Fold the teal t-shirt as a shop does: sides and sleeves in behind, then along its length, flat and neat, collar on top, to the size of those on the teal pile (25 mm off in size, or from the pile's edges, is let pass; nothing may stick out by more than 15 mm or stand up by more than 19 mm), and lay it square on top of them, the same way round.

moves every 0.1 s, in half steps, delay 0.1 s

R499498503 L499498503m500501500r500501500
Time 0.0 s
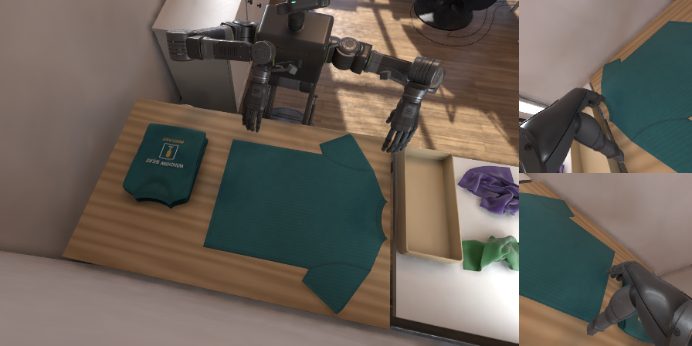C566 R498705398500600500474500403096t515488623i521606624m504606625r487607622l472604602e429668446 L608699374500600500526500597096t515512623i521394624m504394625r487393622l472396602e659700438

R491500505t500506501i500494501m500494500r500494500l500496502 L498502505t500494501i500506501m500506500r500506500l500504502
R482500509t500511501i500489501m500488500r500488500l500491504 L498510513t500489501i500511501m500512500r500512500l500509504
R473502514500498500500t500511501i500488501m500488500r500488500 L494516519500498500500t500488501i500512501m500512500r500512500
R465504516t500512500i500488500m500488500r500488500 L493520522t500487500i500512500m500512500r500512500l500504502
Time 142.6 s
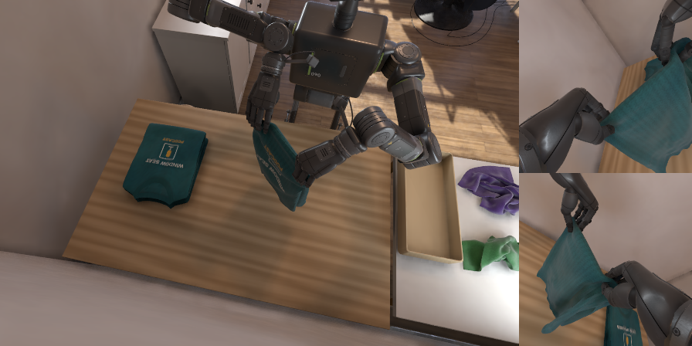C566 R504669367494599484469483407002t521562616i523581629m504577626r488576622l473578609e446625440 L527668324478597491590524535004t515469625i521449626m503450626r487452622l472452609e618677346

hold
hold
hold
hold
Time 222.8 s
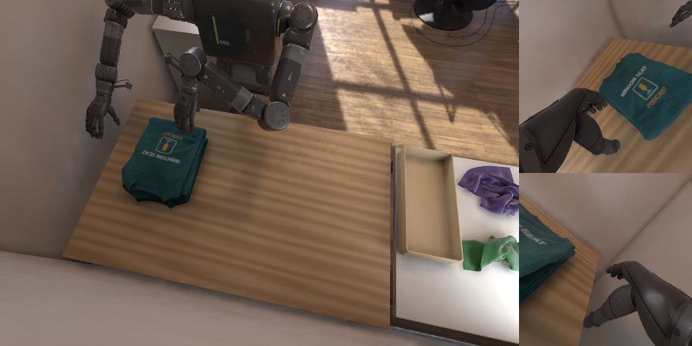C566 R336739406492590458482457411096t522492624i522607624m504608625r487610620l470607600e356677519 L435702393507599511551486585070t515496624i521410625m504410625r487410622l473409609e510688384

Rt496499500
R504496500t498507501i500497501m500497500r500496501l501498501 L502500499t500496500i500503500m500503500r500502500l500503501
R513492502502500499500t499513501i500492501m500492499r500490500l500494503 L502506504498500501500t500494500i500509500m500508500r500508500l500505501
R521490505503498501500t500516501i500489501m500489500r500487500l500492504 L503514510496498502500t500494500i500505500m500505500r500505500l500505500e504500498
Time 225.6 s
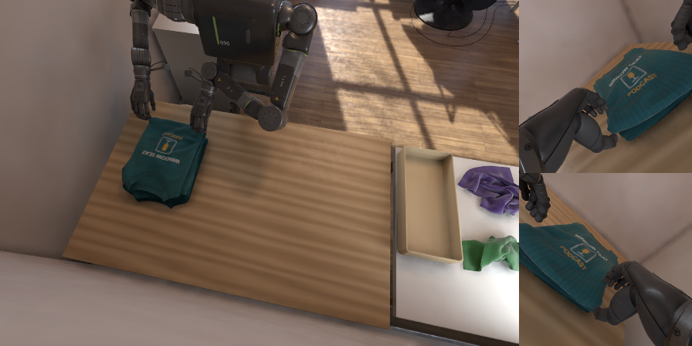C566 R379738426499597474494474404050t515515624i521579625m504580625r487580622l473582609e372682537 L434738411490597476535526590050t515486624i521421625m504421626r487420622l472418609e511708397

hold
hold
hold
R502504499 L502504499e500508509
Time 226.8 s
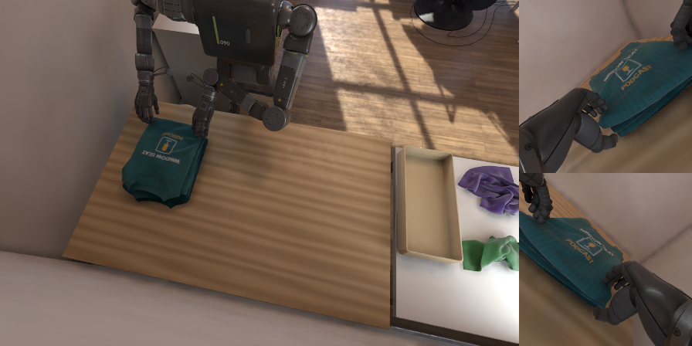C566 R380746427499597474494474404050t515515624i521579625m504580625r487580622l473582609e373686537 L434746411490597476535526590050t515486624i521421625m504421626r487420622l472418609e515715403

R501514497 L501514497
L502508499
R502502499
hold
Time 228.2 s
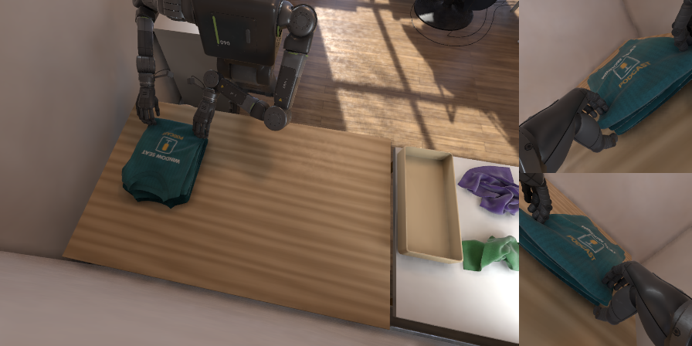C566 R380749426499597474494474404045t515517624i521577626m504576626r487578622l472580609e374687537 L434749411490597476535526590046t515483624i521423625m504423626r487423622l472420609e516716404

R501500493t500504500i500493500m500494500r500495500l500495500 L501498493t500496500i500505500m500505500r500506500l500504500
R501498493t500504500i500493500m500494500r500495500l500495500 L499500494i500505500m500505500r500506500l500504500
R501498493t500504500i500493499m500494499r500495500l500495500 L499500494t500496500i500505500m500506500r500506500l500504500
R501500493t500504500i500492499m500494499r500495500l500495500 L498500492t500496500i500505500m500506500r500506500l500504500
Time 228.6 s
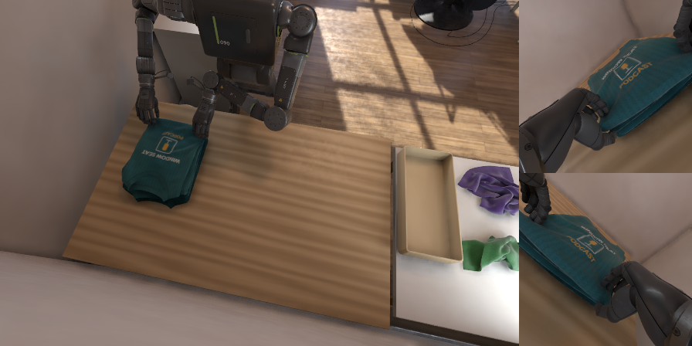C566 R380749425499597474494474404033t515522625i521570626m504569626r487571622l472573609e374688536 L433749409491597476535526590035t515479624i521429625m504429626r487430622l472425609e516716404

R501500493t500505500i500493500m500494500r500495500l500495500 L500498491t500496500i500505500m500506500r500506500l500505500
R501498493t500505500i500494500m500495500r500495500l500495500 L501498493t500496500i500506500m500506500r500506500l500505500
R501498493t500505500i500493500m500495500r500495500l500495500 L499498494t500496500i500506500m500506500r500506499l500505500
R502498492t500505499i500492499m500494499r500495500l500495500 L498498492t500496500i500506500m500506499r500506499l500505500
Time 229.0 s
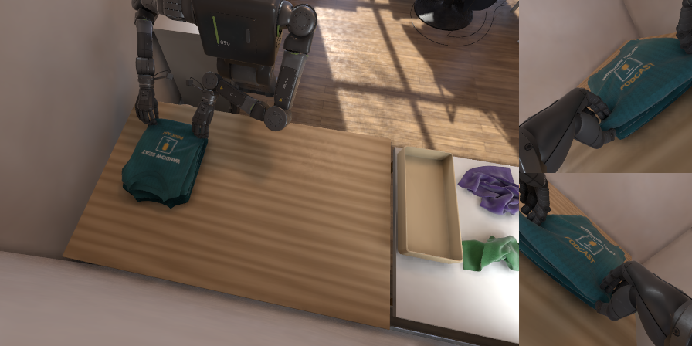C566 R379749424499597474494474404022t515527625i521564626m504563626r487565622l472567609e373689535 L433749408490597476535526590025t515475624i521435626m504435626r487438622l472431609e516716404

R502498492t499505500i500492499m500494500r500495500l500494500 L498498492t500495500i500507500m500507499r500506500l500505500
R501498493t499505500i500492499m500494500r500495500l500494500 L500498491t500495500i500507500m500506500r500505500l500506500
R501498493t500505500i499493499m500494500r500495500l500494500 L500500491t500494500i500507500m500506500r500505500l500506500
R500498491t500507499i499493499m500494499r500495500l501494500 L500500491t500494499i500508499m500506499r500505500l500506500
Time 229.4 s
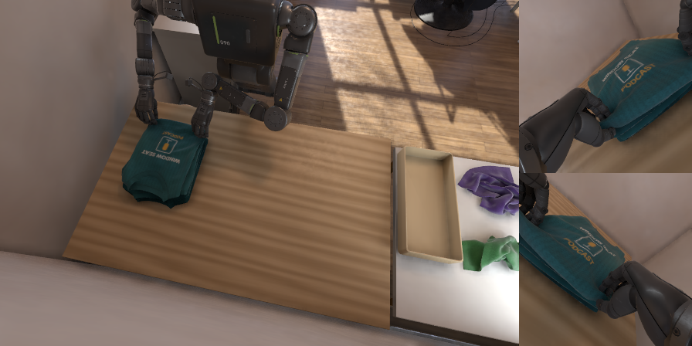C566 R379748423499597474494474404012t515530625i522557626m504557626r487559622l472560609e372689534 L432748407490597476536526590015t515471625i521441626m504442626r487445622l472437609e516715403

R502498490t500508499i499492499m500493499r500495500l501494500 L501500493t500493499i500509498m500507499r500505500l500506500
Rm500493499r500495500l500494500 L500500491t499495499i500509498m500507499r500505500l500506500
R501500493t501504499m500496499r500494500l500494500 Lt499497499i500504499m500507499l501506500
R501500493t502519494i499489496m501495497r500494500 L500500496t500495499m500503499l501506500
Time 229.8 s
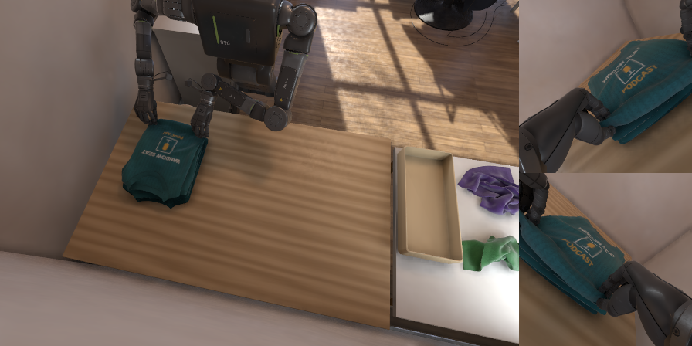C566 R379748422499597474494474404005t514532626i521553626m504551627r487552622l472552610e372690532 L432748406490597476535526590009t515471625i522447626m504447627r487452622l472446610e516715403

Rt504533487i499483493m501491495 L500502496t501480495i499510497m501506497
Rt506542480i498478489m501489494 Lt503466488i498515493m501509495
Lt504458481i497520490m501512494
Rt506538481 Lt504459481i496521490
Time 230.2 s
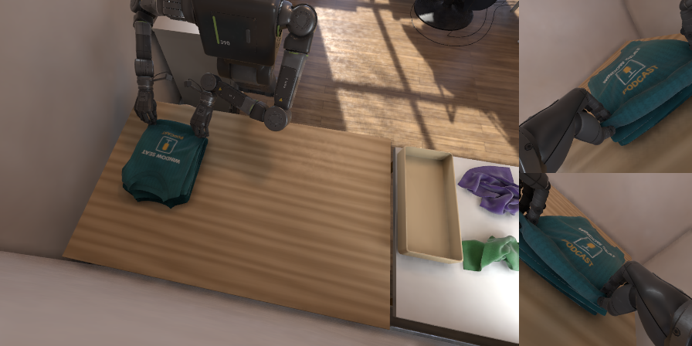C566 R379748421499597474494474404001t514535625i517552626m504551626r487547622l472549610e371690532 L431748406490597476535526590006t516469625i522449626m504448626r487453622l473450610e515715403

Rt505538481i499477489m501488493 Lm502512493
Lt504460481i496522489m502513493
Ri498476489 L503502496i496523489m501514493
Rm503488494
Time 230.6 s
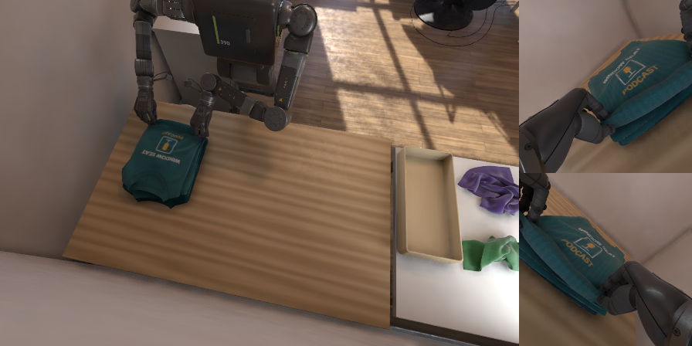C566 R379748421499597474494474404001t515536625i521553626m502551626r487547622l472549609e371690532 L431748406490597476535526590004t516468625i522449626m505448626r487453622l473451610e515715403

Rt505538481 Lt504459480
hold
Rt504539480m500487493
hold
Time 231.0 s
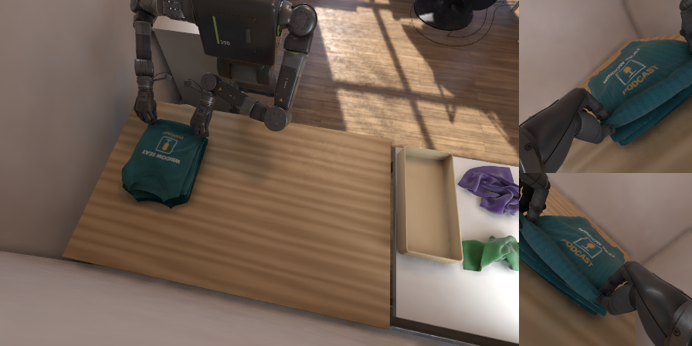C566 R379748421499597474494474404001t516536625i521552626m506551626r487547622l472549609e371690532 L431748406490597476535526590004t516468625i522449626m505448627r487453622l473451610e516715403

hold
hold
hold
hold
R501490493503500501500 L501492493
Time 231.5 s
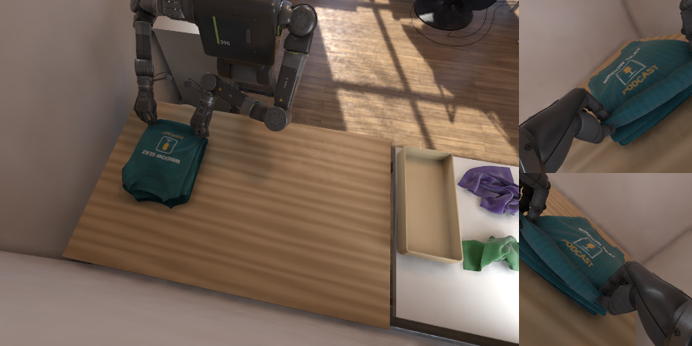C566 R379748421499597474494474404001t516536625i520552626m503551626r487547622l472549609e371690532 L432748405490597476535526590004t516468625i522449626m505448627r487453622l473451610e516715403

R501480488 L501482488502502499500
R500472482503498501500 L499474485504504498500
R500470482503498501500 L498470483
R499466480504498500500 L496466480504504498500e494480480
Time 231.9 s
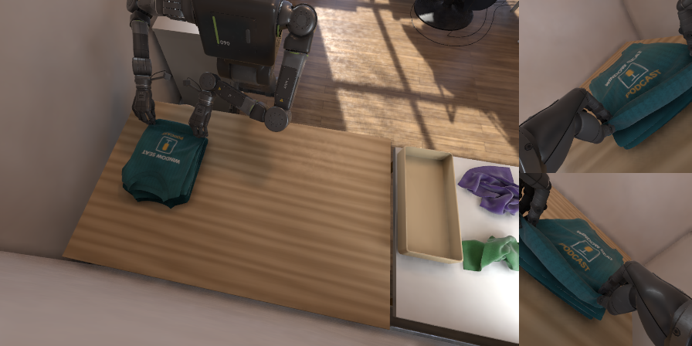C566 R379744419499597476495476403000t516536625i520552626m503551626r487547622l472549609e369689530 L431744403491597478537524590004t516468625i522449626m505448627r487453622l473451610e516714401

R497464477504498500500 L495464478504504500500e496478480
R497462472 L496462475504504500500e497478481
R497462468503500501500 L497462472504504498500
R496462466504500500500 L496464471504504498500
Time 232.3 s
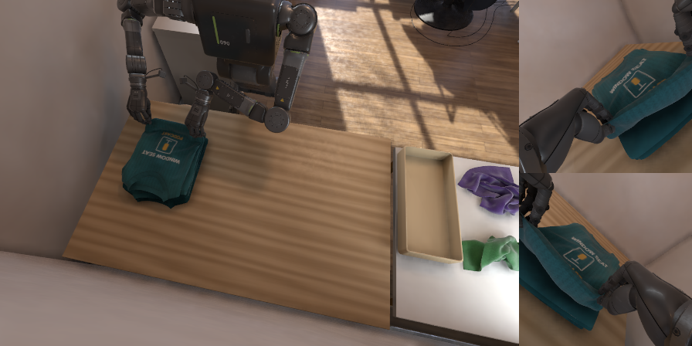C566 R378736414499598478496478402000t516536625i520552626m503551626r487547622l472549609e363685525 L430736399491598481540521589004t516468625i522449626m505448627r487453622l473451610e515710397

R495462464504498500500 L495464469
R494464463504498500500 L496464466502504499500
R494466463 L496466466504504498500
R494468463503500501500 L495468464
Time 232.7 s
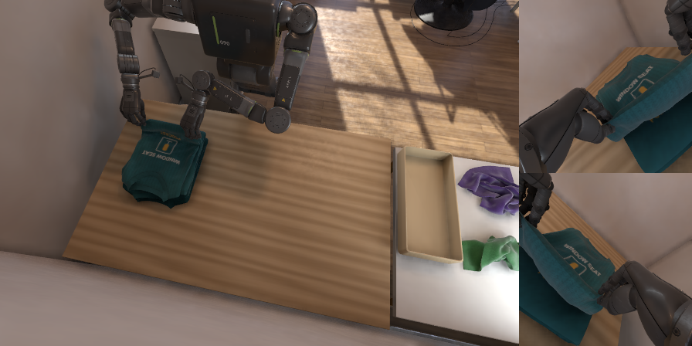C566 R376728406499598482497482402000t516536625i520552626m503551626r487547622l472549609e353678513 L428728391492598483543519588004t516468625i522449626m505448627r487453622l473451610e515704393

R496472462e468450452 L496472466503502501500
R494474463502500499500e471444450 L496476471503504501500
R496478466504498498500e476442454 L497478472502504499500
R496482471e481440456 L498482474502502499500
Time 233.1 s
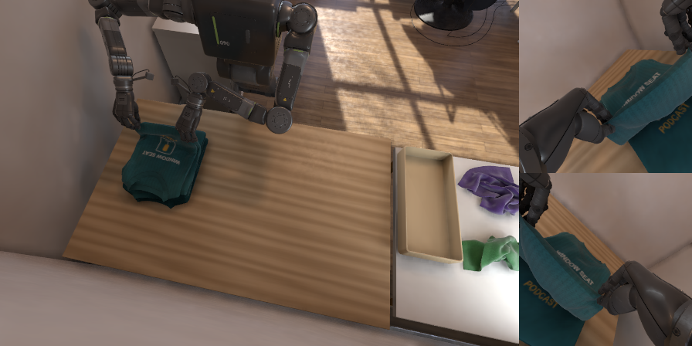C566 R375723399500599483497483401000t516536625i520552626m503551626r487547622l472549609e348669505 L427723386492599485544517588004t516468625i522449626m505448627r487453622l473451610e515702391

R496484475501500502500e487444462 L498484479502502499500
R500490487 L501490488
R502494495500500500500
hold
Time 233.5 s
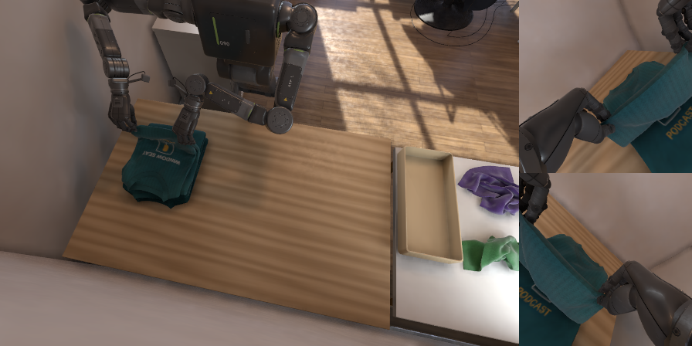C566 R374721395499599484498484401000t516536625i520552626m503551626r487547622l472549609e345658497 L426721382493599486546516588004t517468625i522449626m505448627r487453622l473451610e515699389

Lm500514493
hold
hold
Lt504458480i496523488
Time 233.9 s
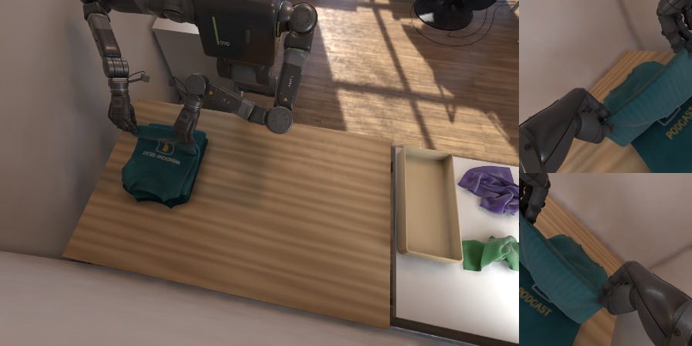C566 R374721395500599484498484401000t516536625i520552626m503551626r487547622l472549609e345658497 L426721382493599486546516588004t516468625i522449626m501449627r487453622l473451610e515699389

L503498501
hold
Lm504514493
Li496524488
hold
Lm502515492
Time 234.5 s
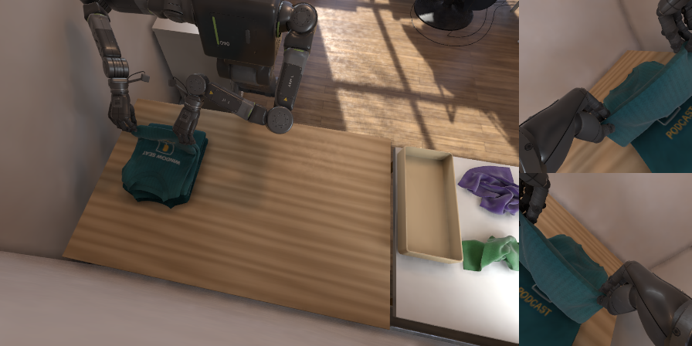C566 R374721395500599484498484401000t516536625i520552626m503551626r487547622l472549609e345658497 L426721382493599486546516588004t517467625i522448626m503448627r487453622l473451610e515699389

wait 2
R502488490 L500488491
R499478480e498452471 L499478480
R497470472501498502500e496438463 L498472474
R497468468 L498468471502502499500
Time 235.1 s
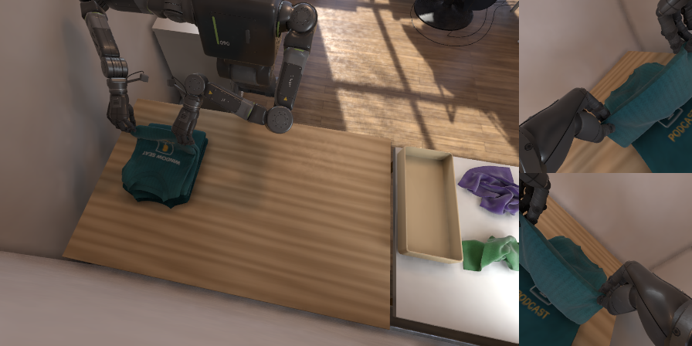C566 R373719393500599484498484401000t516536625i520552626m503551626r487547622l472549609e344653494 L426719380493599486546516588004t517467625i522448626m505448627r487453622l473451610e515698388

R497466468502498499500 L497466468e494472485
R495460464 L495460464
R496456462 L495458464501502502500
R495454460500498500500 L494454463
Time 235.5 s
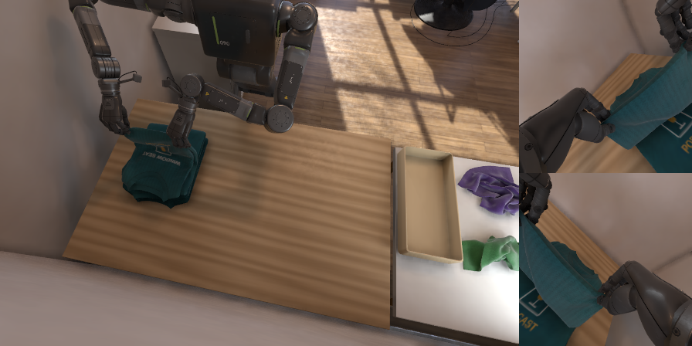C566 R372712386500599485499485401000t516536625i520552626m503551626r487547622l472549609e345640486 L425712373493599487547515587004t517467625i522448626m505448627r487453622l473451610e514692385

R494452458 L494452458500502500500
R493450456501498502500 L494450458
R494448455 L494446458500502500500
R494444454e520460465 L493444456
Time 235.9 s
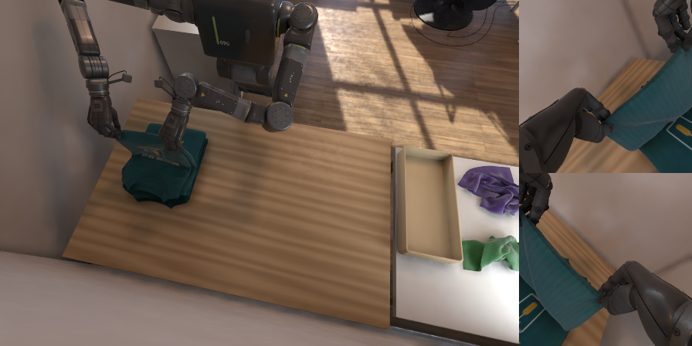C566 R370702377500599486500486401000t516536625i520552626m503551626r487547622l472549609e348627477 L423702364493599487548514587004t517467625i522448626m505448627r487453622l473451610e512686383

R492442455 L493444456500502500500
R493442456 L493442456500504500500e489452488
R493440456 L493438456e493432483
R493440456 L494438455e494430485
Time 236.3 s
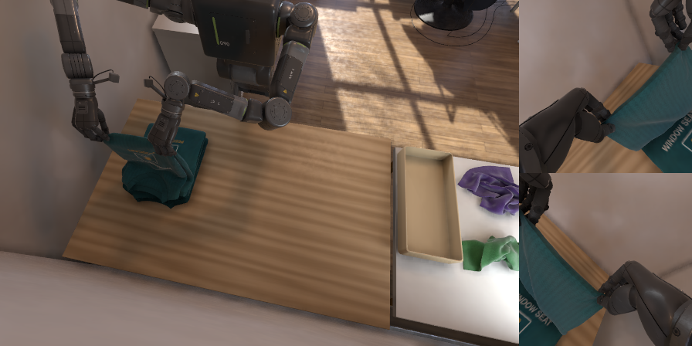C566 R367689365500599486501486401000t516536625i520552626m503551626r487547622l472549609e353619468 L420689353493599488550514586004t517467625i522448626m505448627r487453622l473451610e509673379

R494442458 L495442457501502502500e496430488
R493444456 L494444458e496434493
R492448455 L493448456498502501500e494432497
R493456456 L493456456e491434500
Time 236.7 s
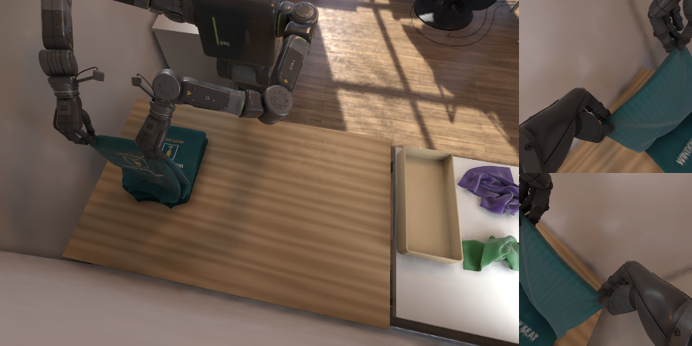C566 R365678356500599486501486401000t516536625i520552626m503551626r487547622l472549609e355617463 L418678344493599489551513585004t517467625i522448626m505449627r487453622l473451610e509662378

R492458455 L492458455498502501500e488442504
R492464455498502501500e509502475 L493464456e486452507
R494468454497504499500e509516457 L494468458497500504500e484456508
R493472456497504499500e504530457 L495472460e484460508
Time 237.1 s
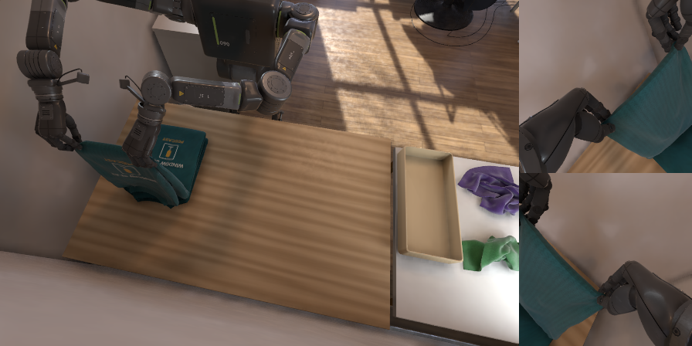C566 R363669345500599486500486401000t516536625i520552626m503551626r487547622l472549609e358618452 L416669333493599488552514584004t517467625i522448626m505449627r487453622l473451610e506647379

R494478458498504501500e500542457 L496478462496500502500e478466514
R493476461498504501500e498546458 L494476463e474468516
R494484467498504501500e498554458 L496484466e474474516
R496486471498504501500e500556462 L497484472498500501500e474478516
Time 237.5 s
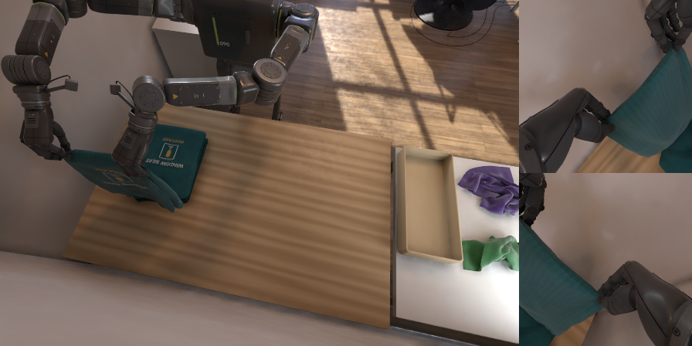C566 R361665336500599485497485401000t516536625i520552626m503551626r487547622l472549609e358624445 L414665325492599486552516584004t517467625i522448626m505449627r487453622l473451610e503641381

R499490485e500538475 L500490487e483488511
hold
hold
hold
